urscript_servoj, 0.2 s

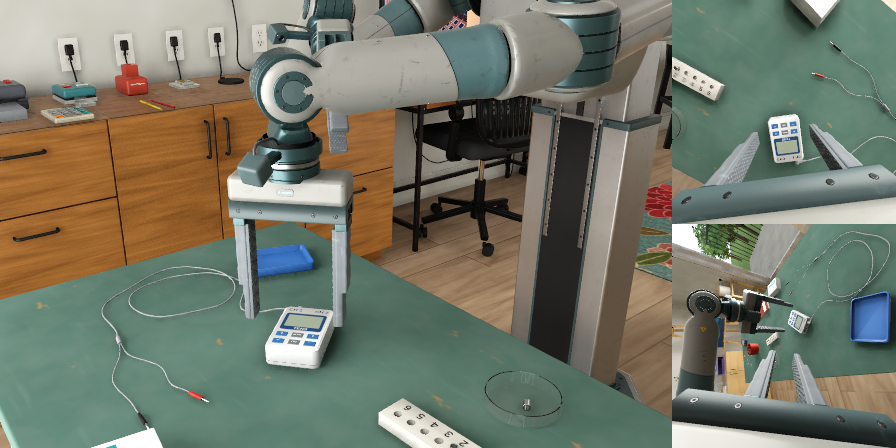R joints 55 20 -48 116 50 -74 106, 635 78 214, 45 68 -58, -32 -48 -82, 32. L joints 84 17 -87 40 -95 86 -114, 812 227 64, 0 0 -100, 67 -74 0, 92. Torso joints 681. Camera 1186 802 444, -56 -74 -37, -80 60 -1
servoj([0.9544, 0.3432, -0.8425, 2.0263, 0.8805, -1.2921, 1.8499]) # right
rq_move(192) # right
servoj([1.4640, 0.2921, -1.5270, 0.7052, -1.6493, 1.5008, -1.9965]) # left
rq_move(71) # left
set_torso([0.681])

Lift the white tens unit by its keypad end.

servoj([1.4511, 0.2830, -1.5286, 0.6831, -1.6521, 1.4868, -2.0090]) # left
